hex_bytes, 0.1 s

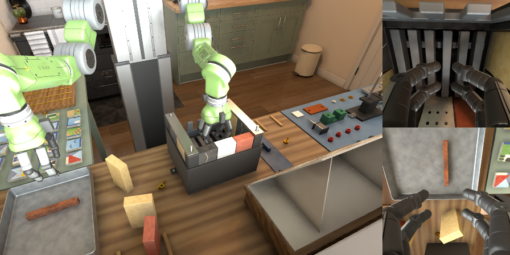R -377 439 383, 0 100 0, -39 0 92, 51, tips 18 -34 146, 18 33 146, -18 34 147, -18 -33 146. L 74 529 575, 1 100 0, 93 0 38, 17, tips 18 16 146, 18 -17 146, -18 -16 146, -18 16 146. Base. Camera 631, -1 64 77, 100 1 0

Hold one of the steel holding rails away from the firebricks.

80080080080080080097C800800800800800800800800800800800800800800800800800800DC6800800800800800800800800800800800800800800800
